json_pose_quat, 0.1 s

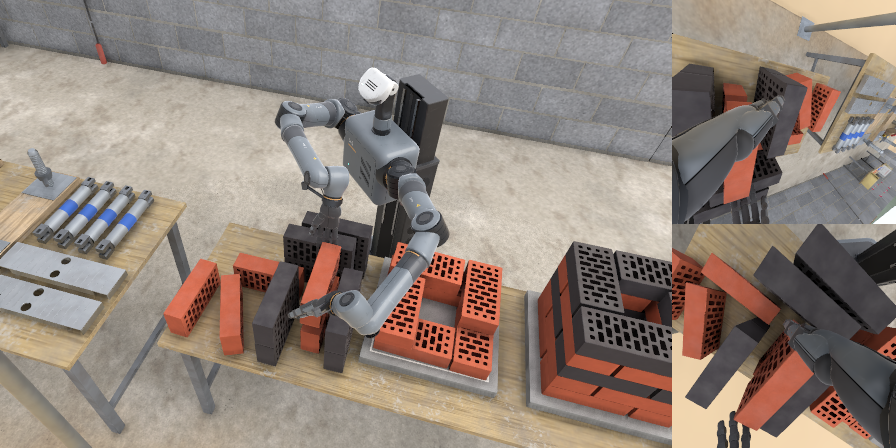R 445 293 339, 60 65 -47, -32 -35 -88, 29, tips 58 103 74, 33 142 97, 6 155 99, -22 146 94. L 578 431 369, 20 -98 3, -18 0 98, 28, tips 58 -103 74, 33 -142 96, 6 -153 101, -23 -152 85. Base. Camera 892 1165 1455, -35 -60 -72, -89 46 5
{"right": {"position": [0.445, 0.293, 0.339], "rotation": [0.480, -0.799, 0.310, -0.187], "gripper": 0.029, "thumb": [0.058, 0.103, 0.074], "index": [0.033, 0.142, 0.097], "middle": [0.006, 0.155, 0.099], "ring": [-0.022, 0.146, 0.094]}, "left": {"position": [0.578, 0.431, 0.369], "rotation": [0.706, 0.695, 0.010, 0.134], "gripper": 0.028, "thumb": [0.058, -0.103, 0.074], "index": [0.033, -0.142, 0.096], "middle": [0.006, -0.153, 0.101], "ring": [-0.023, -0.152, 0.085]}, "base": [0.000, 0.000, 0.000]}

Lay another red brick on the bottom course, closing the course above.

{"right": {"position": [0.457, 0.300, 0.397], "rotation": [0.517, -0.766, 0.321, -0.206], "gripper": 0.014, "index": [0.033, 0.143, 0.096], "middle": [0.006, 0.123, 0.124], "ring": [-0.019, 0.116, 0.118]}, "left": {"position": [0.572, 0.416, 0.426], "rotation": [0.738, 0.664, 0.059, 0.109], "index": [0.033, -0.142, 0.097], "middle": [0.006, -0.153, 0.102], "ring": [-0.019, -0.120, 0.116]}}
